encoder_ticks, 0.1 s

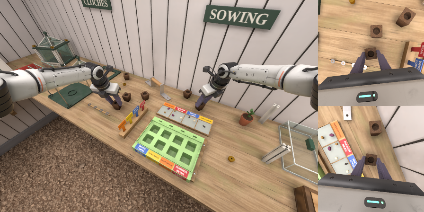R joints 91 26 -121 51 -66 51 -9, 667 -246 50, 25 13 -96, 47 -88 0, 43. L joints 87 26 -113 52 99 -54 15, 672 251 48, 27 -5 -96, -19 -98 0, 43. Torso joints 391. Base. Head 0 46. Camera 151 0 561, 69 0 -72, 0 -100 0
3082,2342,668,2631,1294,2628,1949,43,3043,2346,765,2638,3177,1428,2215,43,391,0,0,2048,2047,2571

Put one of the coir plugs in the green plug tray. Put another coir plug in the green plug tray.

3082,2342,668,2631,1294,2628,1949,38,3043,2346,765,2638,3177,1428,2215,38,391,0,0,2048,2047,2571
